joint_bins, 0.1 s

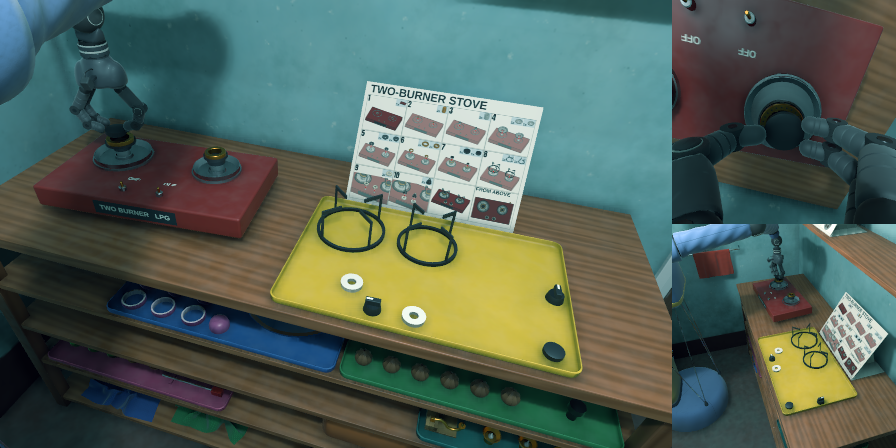R joints 98 -9 -113 68 -70 16 61, 803 261 152, 0 0 -100, -30 95 0, 40, tips 0 -33 159, 15 30 161, -15 30 160. Torso joints 750. Base. Camera 13 -562 677, 75 24 -61, 33 -94 5

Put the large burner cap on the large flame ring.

127 128 128 128 129 127 128 43 128 128 128 128 128 128 128 128 128 128 128 128 128
